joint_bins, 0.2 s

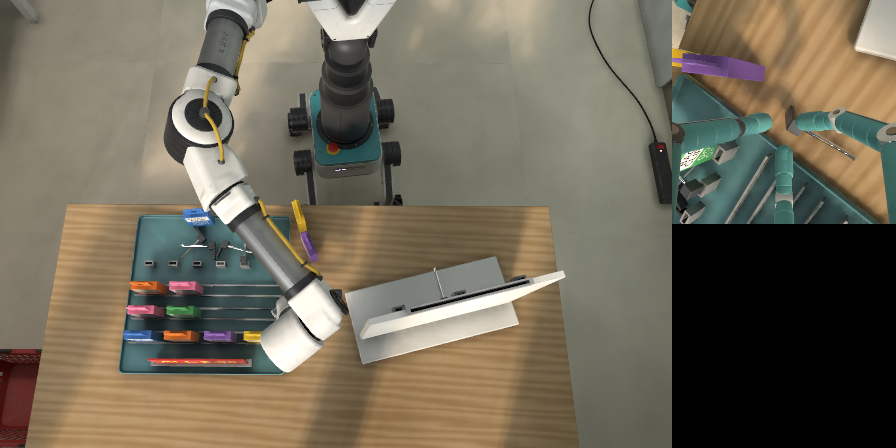R joints 107 19 -115 57 127 -98 40, 639 -171 65, -44 5 -90, 89 -11 -44, 24, tips 0 -18 200, 16 9 200, -16 9 199. Torso joints 268. Base. Camera 834 -122 1139, -30 3 -95, 10 99 0

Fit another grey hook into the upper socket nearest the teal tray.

128 128 128 128 128 128 128 35 128 128 128 128 128 128 128 128 128 128 128 128 128
